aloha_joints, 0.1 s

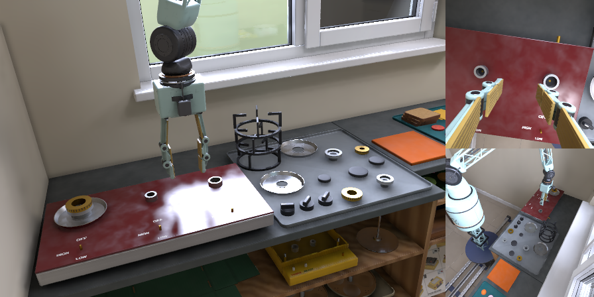R joints 44 57 104 1 18 45, 584 -538 909, 2 -1 -100, -100 0 -2, 74. Torso joints 333. Base. Camera 749 416 1409, -25 -87 -43, -95 31 -7
[0.774, 0.994, 1.817, 0.019, 0.307, 0.782, 0.42, 0.333, 0.000, 0.000, 0.000]

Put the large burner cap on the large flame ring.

[0.821, 0.978, 1.902, -0.006, 0.257, 0.759, 0.42, 0.333, 0.000, 0.000, 0.000]
